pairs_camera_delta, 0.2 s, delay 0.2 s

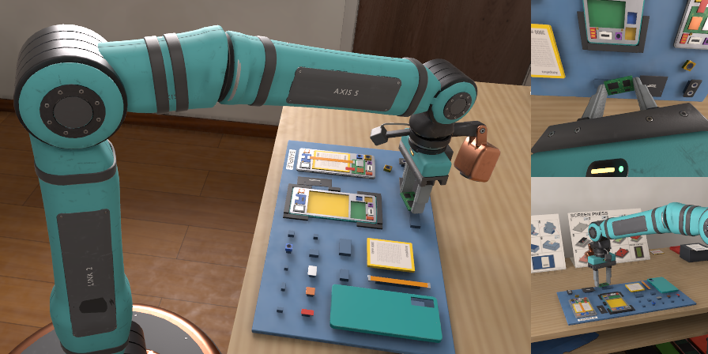R 276 37 941, -2 77 64, -13 -64 76, 47. Camera 666, 2 -77 -64

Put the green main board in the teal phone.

position x=-31 y=-1 z=-4 rotation rx=+0.7 ry=-39.7 rz=-32.7 grip=-3
